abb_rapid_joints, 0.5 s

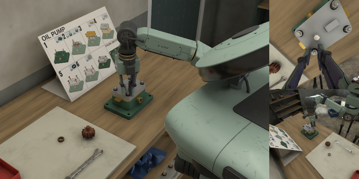R joints 69 108 -67 107 -65 105 69, 644 -86 108, 0 0 -100, -41 -91 0, 19. Torso joints 581. Base. Camera -154 598 848, 61 -55 -57, -67 -75 1
MoveAbsJ [69.3,108.3,-67.3,106.6,-65.1,105.1,68.7], vmax, fine, tool0;
g_MoveTo 18.9;
Set_torso [580.9];
Set_base [0.0,0.0,0.0];

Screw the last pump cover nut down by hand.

MoveAbsJ [69.1,107.9,-67.1,106.6,-65.4,105.5,4.5], vmax, fine, tool0;
Set_torso [582.1];
Set_base [-0.1,0.0,0.0];
